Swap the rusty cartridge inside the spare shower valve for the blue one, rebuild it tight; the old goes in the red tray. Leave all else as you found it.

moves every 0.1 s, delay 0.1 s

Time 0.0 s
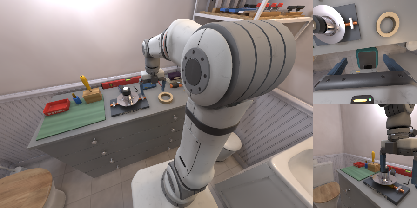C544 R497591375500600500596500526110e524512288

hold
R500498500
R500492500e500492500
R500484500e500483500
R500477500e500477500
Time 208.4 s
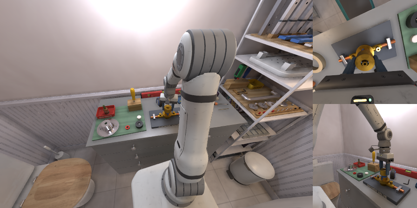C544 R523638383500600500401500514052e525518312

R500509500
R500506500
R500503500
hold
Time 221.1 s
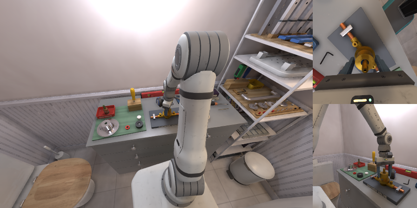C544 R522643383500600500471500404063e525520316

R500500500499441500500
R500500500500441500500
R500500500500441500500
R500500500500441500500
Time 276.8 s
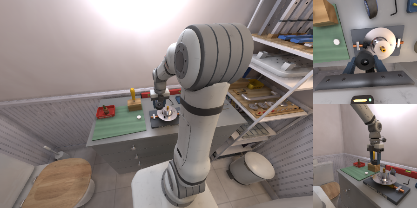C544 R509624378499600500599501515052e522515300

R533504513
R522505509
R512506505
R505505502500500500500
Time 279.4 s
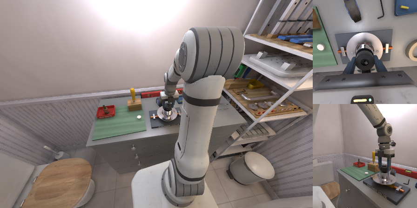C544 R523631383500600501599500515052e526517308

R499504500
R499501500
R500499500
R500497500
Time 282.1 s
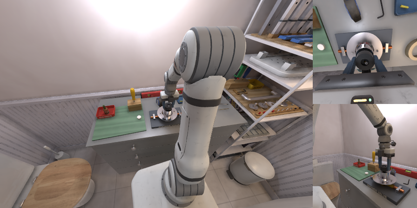C544 R523631382500600500599500515052e526517307

R500492500
hold
R500492500
hold
R500492500
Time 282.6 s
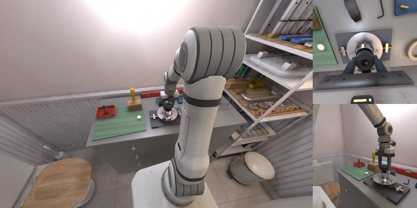C544 R523630382500600500599500515052e526517307

hold
R500491500
hold
hold
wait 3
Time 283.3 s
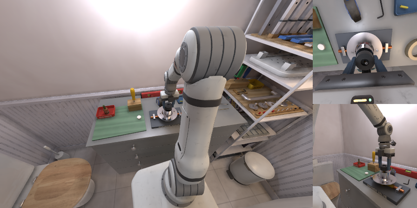C544 R523630382500600500599500515052e526516306

R500491500
hold
hold
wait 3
R500492500
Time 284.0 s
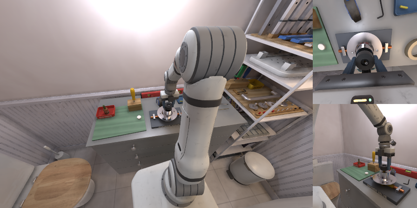C544 R523630382500600500599500515052e526516306

hold
R500492500
hold
hold
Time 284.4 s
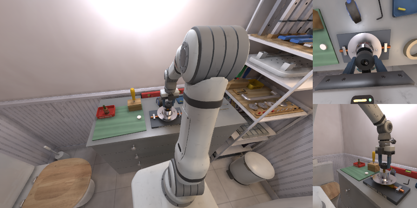C544 R523627383500600501599500515052e526516306

hold
hold
R500499499
hold
hold
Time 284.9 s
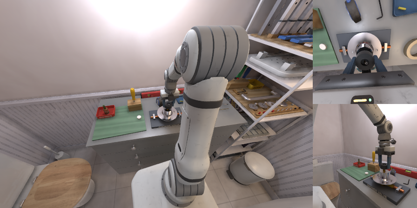C544 R523628382500600500599500515052e526516305

hold
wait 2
R500501500
R500502500
R500503500
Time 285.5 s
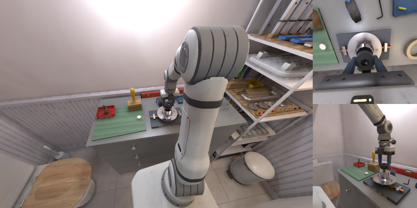C544 R523628382500600500599500515052e526516306

R500503500
R500502500
R500502500
hold
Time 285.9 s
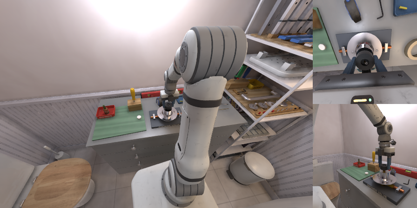C544 R523629383500600500599500515052e526516306

R500501499
R500502500
R500502500
R500503500
R500503500
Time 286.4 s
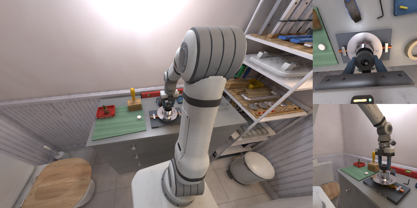C544 R523630383500600500599500515052e526516307

R500504500
hold
hold
R500503500
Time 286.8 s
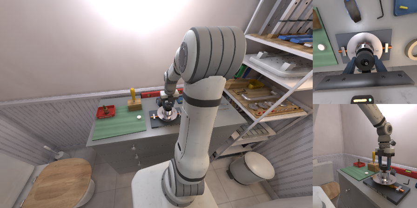C544 R523630383500600500599500515052e526517307

hold
hold
hold
R500502500
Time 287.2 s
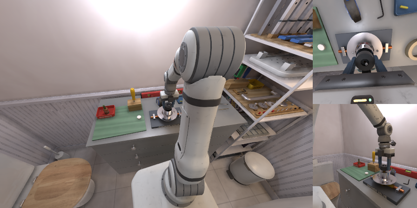C544 R523630383500600500599500515052e526517307

hold
R500503500
hold
R500503500
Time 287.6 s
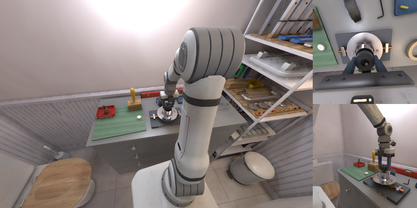C544 R523631383500600500599500515052e526517308

R500504500
hold
R500504500
hold
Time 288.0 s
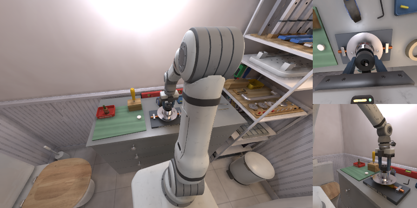C544 R523631383500600500599500515052e526517308

hold
hold
hold
hold
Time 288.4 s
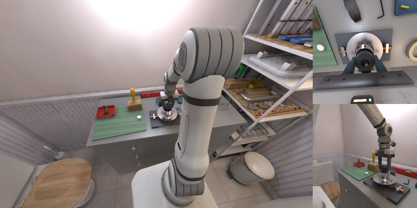C544 R523631383500600500599500515052e526517308

R500500500
hold
hold
hold
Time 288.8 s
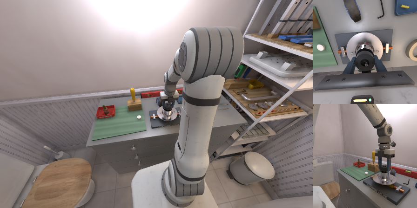C544 R523632383500600500599500515052e526517308

R500499500500500500513
hold
hold
hold
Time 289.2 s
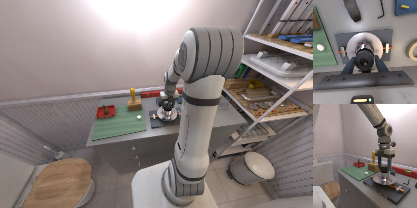C544 R523631382500600500599500515063e526517308

hold
hold
R500499500500501500500
R500498500500503500500
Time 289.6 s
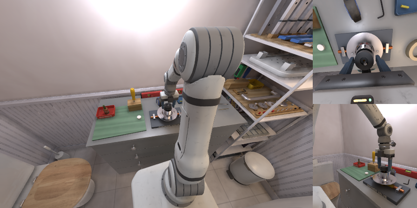C544 R523631383500600500599500515065e526517308

R500495500500508500500
R500493500500517500500
R500491500500527500500
R500490500500536500500
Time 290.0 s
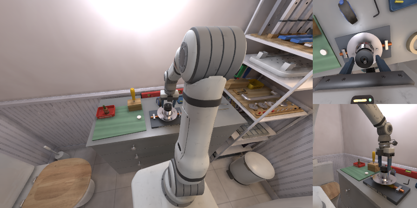C544 R523629383500600500600500497065e526516307

R500490500500540500500
R500492500500538500500
R500494499500530500500
R500497500500516500500
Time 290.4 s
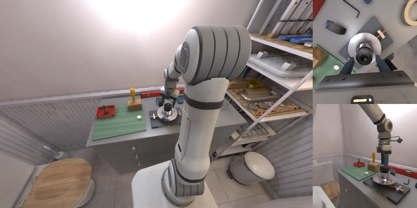C544 R523626383500600500584500446065e526516305

R500499500500505500500
hold
hold
hold
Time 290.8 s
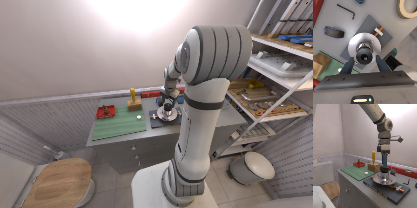C544 R523625382500600500579500439065e526516304

hold
hold
hold
hold
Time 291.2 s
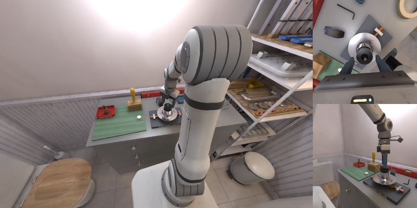C544 R523625382500600500579500439065e526516304

hold
hold
hold
hold
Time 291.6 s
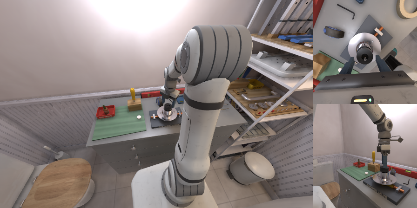C544 R523625382500600500579500439065e526516304

hold
hold
hold
hold
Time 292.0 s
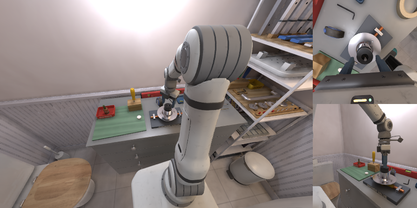C544 R523625382500600500579500439065e526516304

hold
hold
hold
hold
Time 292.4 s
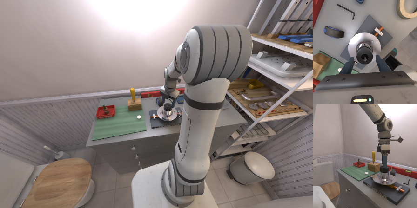C544 R523625382500600500579500439065e526516304

hold
hold
hold
hold
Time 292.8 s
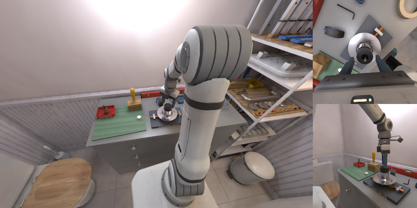C544 R523625382500600500579500439065e526516304

hold
hold
hold
hold
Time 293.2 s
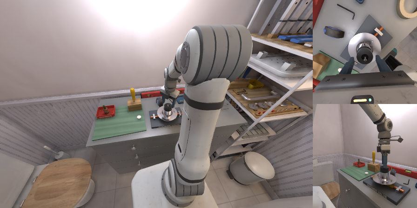C544 R523625382500600500579500439065e526516304

hold
hold
hold
hold
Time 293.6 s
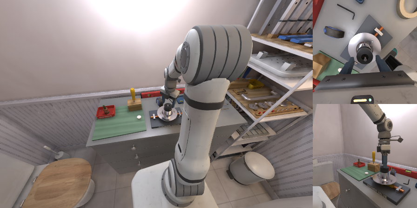C544 R523625382500600500579500439065e526516304

hold
hold
hold
hold
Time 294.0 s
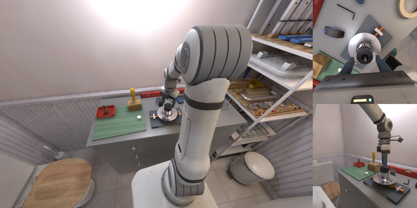C544 R523625382500600500579500439065e526516304

hold
hold
hold
hold
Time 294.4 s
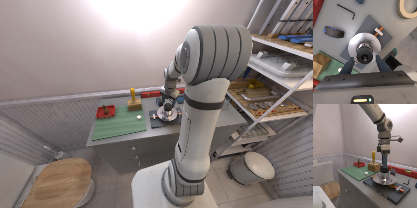C544 R523625382500600500579500439065e526516304

hold
hold
hold
hold
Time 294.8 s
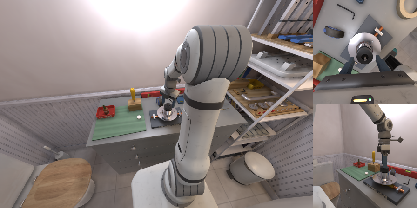C544 R523625382500600500579500439065e526516304

hold
hold
hold
hold
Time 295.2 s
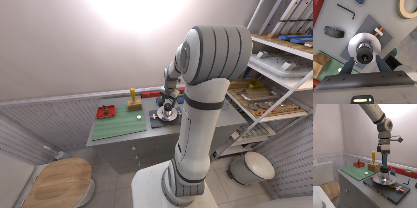C544 R523625382500600500579500439065e526516304

hold
hold
R500500500500509500460
R500500499500520500460
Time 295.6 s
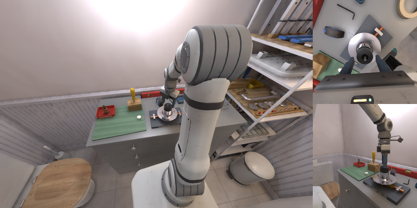C544 R523625382500600500579500438065e526516304

R500501499500532500460
R500501499500541500466
R500501499500548500500
R499501499500551500500
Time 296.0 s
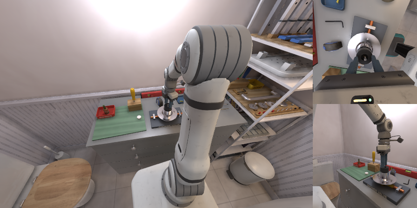C544 R522625382500600500540500408036e526516304

R499501499500549500500
R499501499500545500500
R500501499500536500500
R500501499500525500500
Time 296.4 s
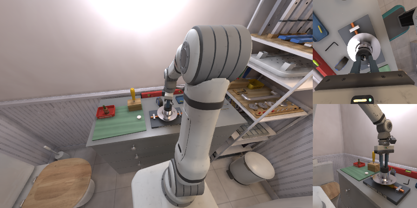C544 R522626382500600500473500404024e526516304

R500500499500513500500
hold
hold
hold
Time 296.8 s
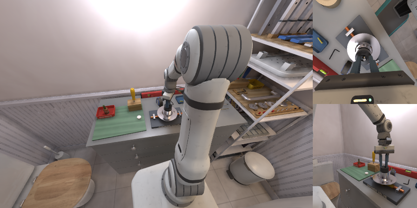C544 R522626382500600500457500409024e526516304

hold
hold
hold
hold
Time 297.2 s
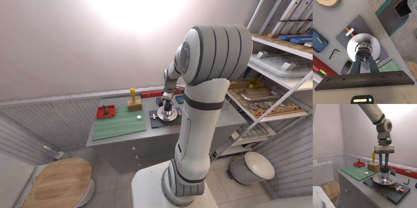C544 R522626382500600500458500409024e526516304

hold
hold
hold
hold
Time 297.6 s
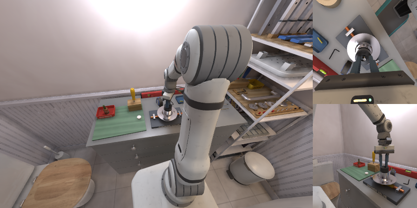C544 R522626382500600500458500409024e526516304

hold
hold
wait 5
R498491501500500500521
R494481503500499500500
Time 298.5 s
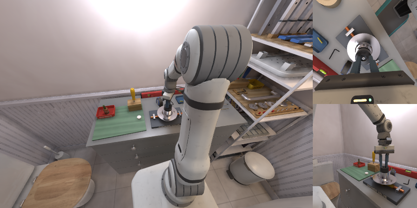C544 R522626382500600500458500409024e526516304

R481474508500491500500
R467475514500480500500
R461480517500463500500
R461485516500450500500
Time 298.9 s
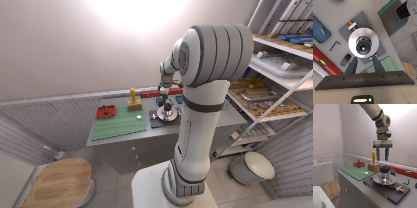C544 R515617385500600500471500404045e524515303

R463488515500444500500
R463489515500442500500
R463491515500442500500
R463491515500442501500
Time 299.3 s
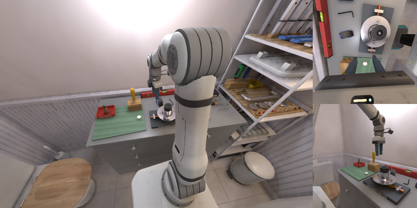C544 R499611392501600500545500411045e519517308

R463491515499442501500
R463492516499442500500
R462492516500442500500
R462492515500443501500
